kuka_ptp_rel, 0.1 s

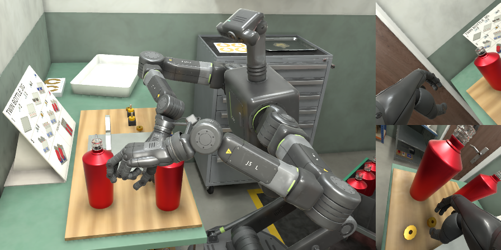R joints 108 12 -97 113 63 -60 61, 405 120 51, -1 0 -100, 64 77 0, 40, tips 15 19 124, 24 74 126, 6 74 126, -10 40 66, -21 39 59. L joints 119 89 -85 114 82 -53 20, 513 397 237, 42 -8 -91, -89 15 -42, 40, tips 15 -19 124, 24 -75 126, 7 -74 125, -10 -40 66, -21 -39 59. Torso joints 175. Base. Camera 536 1123 762, -19 -87 -46, -98 19 5

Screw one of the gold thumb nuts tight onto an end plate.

R: PTP_REL {A1 -0.43, A2 -0.01, A3 -0.85, A4 0.16, A5 -1.28, A6 0.47, A7 0.62}
R: GRIP(40.5)
